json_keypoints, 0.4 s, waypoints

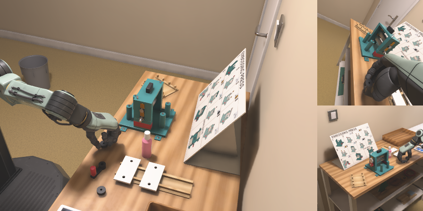R 558 -13 28, 1 0 -100, 58 81 0, 18, tips 20 38 148, 31 75 149, 7 75 149, -13 49 72. Camera 938 -666 774, -22 76 -61, 95 31 5
{"arm": {"points": [557.3, -12.8, 148.4, 546.9, -28.4, 28.4, 569.0, 2.6, 28.4], "thumb": [19.7, 37.9, 148.2], "index": [30.5, 74.7, 149.4], "middle": [7.5, 75.5, 149.3], "ring": [-13.3, 48.7, 72.5]}}

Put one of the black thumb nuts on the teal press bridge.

{"arm": {"points": [532.8, 20.4, 202.6, 545.3, 11.5, 82.9, 557.0, 32.2, 85.0], "thumb": [20.7, 55.0, 143.2], "index": [29.4, 67.4, 147.0], "middle": [7.2, 67.1, 145.8], "ring": [-13.3, 50.5, 67.9]}}
